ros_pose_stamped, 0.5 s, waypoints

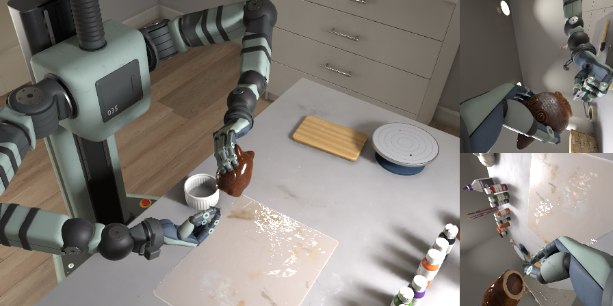R 554 -153 933, 35 83 43, 31 33 -89, 0, tips 13 30 104, 13 47 105, 6 37 61, -9 34 54. L 554 -82 1007, 70 -53 -47, 10 73 -68, 67, tips 12 3 105, 18 -78 106, 3 -76 106, -10 -73 102. Camera 965 -651 1679, -45 60 -67, 80 60 1
right_pose: {position: {x: 0.5539, y: -0.1526, z: 0.9327}, orientation: {x: -0.529, y: 0.065, z: -0.229, w: 0.814}}
right_gripper: {position: 0.0000}
right_thumb: {thumb_x: 0.0126, thumb_y: 0.0301, thumb_z: 0.1043}
right_index: {index_x: 0.0135, index_y: 0.0473, index_z: 0.1051}
right_middle: {middle_x: 0.0056, middle_y: 0.0366, middle_z: 0.0606}
right_ring: {ring_x: -0.0087, ring_y: 0.0343, ring_z: 0.0538}
left_pose: {position: {x: 0.5536, y: -0.0823, z: 1.0070}, orientation: {x: -0.099, y: 0.852, z: -0.356, w: 0.370}}
left_gripper: {position: 0.0670}
left_thumb: {thumb_x: 0.0123, thumb_y: 0.0029, thumb_z: 0.1053}
left_index: {index_x: 0.0175, index_y: -0.0778, index_z: 0.1059}
left_middle: {middle_x: 0.0032, middle_y: -0.0756, middle_z: 0.1058}
left_ring: {ring_x: -0.0105, ring_y: -0.0733, ring_z: 0.1019}

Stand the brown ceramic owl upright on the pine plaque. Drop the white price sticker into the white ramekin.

right_pose: {position: {x: 0.5430, y: -0.1652, z: 0.9295}, orientation: {x: -0.575, y: -0.097, z: -0.230, w: 0.779}}
right_gripper: {position: 0.0001}
right_thumb: {thumb_x: 0.0128, thumb_y: 0.0314, thumb_z: 0.1041}
right_index: {index_x: 0.0133, index_y: 0.0459, index_z: 0.1046}
right_middle: {middle_x: 0.0056, middle_y: 0.0366, middle_z: 0.0610}
right_ring: {ring_x: -0.0086, ring_y: 0.0338, ring_z: 0.0543}
left_pose: {position: {x: 0.5568, y: -0.0297, z: 1.0028}, orientation: {x: -0.102, y: 0.855, z: -0.354, w: 0.365}}
left_gripper: {position: 0.0519}
left_thumb: {thumb_x: 0.0123, thumb_y: -0.0251, thumb_z: 0.1063}
left_index: {index_x: 0.0171, index_y: -0.0623, index_z: 0.1071}
left_middle: {middle_x: 0.0027, middle_y: -0.0632, middle_z: 0.1044}
left_ring: {ring_x: -0.0105, ring_y: -0.0740, ring_z: 0.1018}
